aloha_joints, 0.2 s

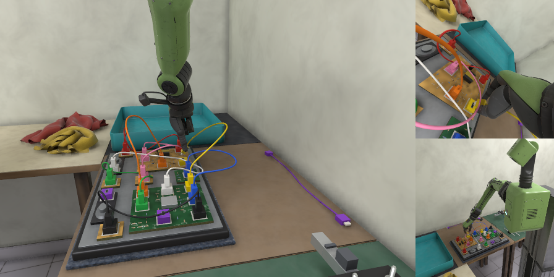R joints -55 83 99 -7 61, 309 -486 92, 0 -20 -98, 95 31 -6, 6, tips 16 33 125, 15 63 125, 7 45 62, -10 43 55. Torso joints 812. Base. Camera -405 -667 359, 94 15 -32, 15 -99 -1
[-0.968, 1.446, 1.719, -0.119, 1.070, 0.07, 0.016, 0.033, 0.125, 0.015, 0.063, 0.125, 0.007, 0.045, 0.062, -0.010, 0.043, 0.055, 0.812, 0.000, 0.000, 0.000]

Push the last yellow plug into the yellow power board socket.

[-0.928, 1.373, 1.634, 0.042, 1.029, 0.00, 0.017, 0.043, 0.122, 0.016, 0.054, 0.123, 0.007, 0.045, 0.062, -0.010, 0.042, 0.056, 0.813, 0.000, 0.000, 0.000]
